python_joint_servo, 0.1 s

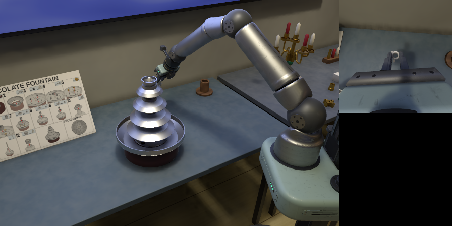R joints 48 49 -1 81 1 14 0, 530 -561 176, 39 -45 -80, -76 -65 0, 19. Torso joints 505. Base. Camera 476 828 874, 0 -84 -54, -100 -1 1
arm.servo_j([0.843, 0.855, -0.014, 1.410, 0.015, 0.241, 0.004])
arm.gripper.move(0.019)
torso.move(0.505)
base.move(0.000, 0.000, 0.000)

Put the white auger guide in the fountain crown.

arm.servo_j([0.714, 0.751, -0.117, 1.509, 0.025, 0.265, 0.103])
arm.gripper.move(0.009)
